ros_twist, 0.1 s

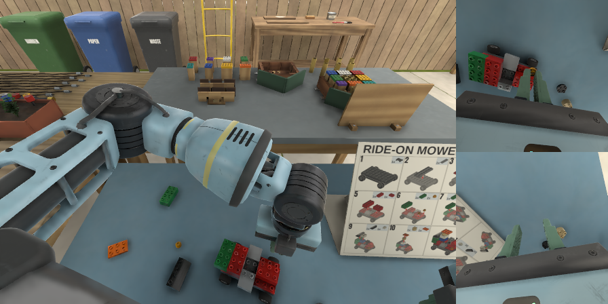R 359 -281 861, 0 -1 -100, -100 3 0, 41. L 406 -16 837, 1 0 -100, 7 -100 0, 8. Base. Head 20 43. Camera 199 28 1297, 69 25 -68, 34 -94 0

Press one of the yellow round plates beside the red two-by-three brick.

right_twist: {linear: {x: 0.000, y: 0.000, z: 0.000}, angular: {x: 0.00, y: 0.00, z: 0.00}}
right_gripper: {position: 0.041}
left_twist: {linear: {x: -0.208, y: -0.020, z: 0.003}, angular: {x: -0.01, y: 0.00, z: -0.28}}
left_gripper: {position: 0.000}
cmd_vel: {linear: {x: 0.000, y: 0.000}, angular: {z: 0.00}}
head: {pan: 0.00, tilt: 0.00}
